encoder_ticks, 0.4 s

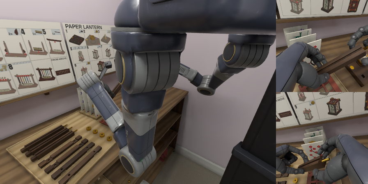R joints 34 48 -66 98 58 -55 53, 513 42 239, -14 77 -63, 99 16 -2, 36, tips 15 20 124, 24 71 126, 6 71 125, -10 40 67, -22 39 60. L joints -12 12 24 112 32 -81 20, 498 123 184, 13 -69 -71, -98 -18 0, 17, tips 14 -31 124, 24 -63 125, 6 -62 125, -11 -43 56, -22 -42 51. Torso joints 577. Base. Camera -128 366 498, 76 -50 -41, -54 -84 3
2436,2590,1301,3165,2711,1421,2651,36,15,20,124,24,71,126,6,71,125,-10,40,67,-22,39,60,1912,2189,2322,3322,2413,1127,2277,17,14,-31,124,24,-63,125,6,-62,125,-11,-43,56,-22,-42,51,577,0,0,2048

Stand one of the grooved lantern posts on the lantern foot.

2431,2586,1297,3164,2701,1425,2657,20,15,28,124,24,61,126,6,63,125,-10,40,67,-22,39,60,1912,2190,2322,3323,2412,1125,2278,2,15,-48,119,23,-55,123,5,-53,121,-11,-43,56,-21,-41,51,576,0,0,2048
